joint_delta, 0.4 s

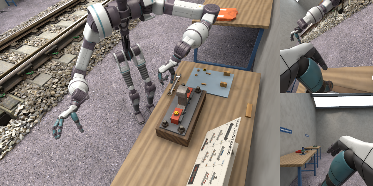R joints 3 36 23 115 -19 -46 90, 613 -669 275, 77 -22 -60, 22 -79 57, 119, tips 21 -14 152, 30 130 154, 6 130 155. L joints 89 48 -84 116 97 -53 -57, 567 30 250, 24 -11 -96, 37 93 -1, 22, tips 21 -28 153, 22 -88 155, 9 -54 93. Torso joints 521. Base. Camera 1362 -419 1112, -67 20 -71, 44 88 -17

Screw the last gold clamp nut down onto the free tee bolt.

R501500499500499498499500t500500500i500500500m500500500 L427680502581484613502501t500500500i499500500m500500500 B500500500
